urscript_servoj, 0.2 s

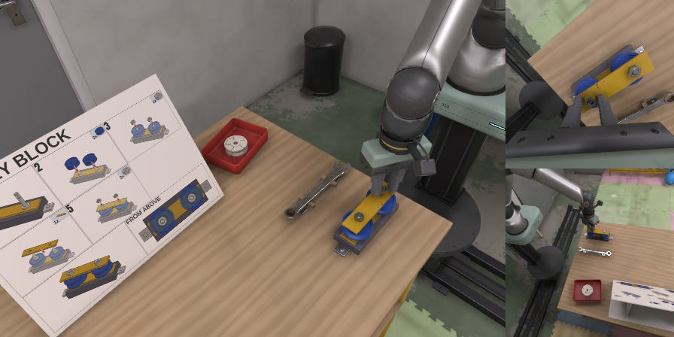R joints 3 34 9 95 -7 52 129, 587 37 79, 0 0 -100, 86 -51 1, 26. Torso joints 466. Camera 1095 220 662, -46 -52 -72, -70 71 -6
servoj([0.0480, 0.5862, 0.1598, 1.6521, -0.1152, 0.9081, 2.2590])
rq_move(194)
set_torso([0.466])

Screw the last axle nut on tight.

servoj([0.1097, 0.5928, 0.2443, 1.6528, -0.1730, 0.9121, 1.9103])
